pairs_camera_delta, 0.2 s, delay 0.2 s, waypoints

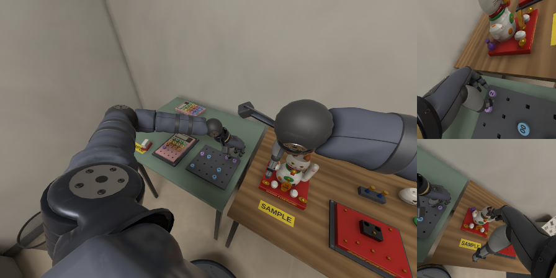R 195 60 415, 0 72 69, 67 -51 53, 96, tips 15 -12 123, 21 106 124, 4 106 125, -13 107 122, -28 104 102. L 127 87 713, 2 72 70, -97 18 -15, 13, tips 15 -27 124, 15 -67 126, 7 -43 74, -10 -41 66, -21 -39 60. Base. Camera 601, 0 -72 -69

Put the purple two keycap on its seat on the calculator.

R: position x=-1 y=+0 z=+0 | L: position x=+2 y=+8 z=+7 rotation rx=+0.0 ry=-0.1 rz=-0.6 grip=+1 thumb thumb_x=+0 thumb_y=+0 thumb_z=+0 index index_x=+0 index_y=+0 index_z=+0 middle middle_x=+0 middle_y=+0 middle_z=+0 ring ring_x=+0 ring_y=+0 ring_z=-1 little little_x=+0 little_y=+0 little_z=+0 | base forward=+0 left=+0 turn_left=+0.0
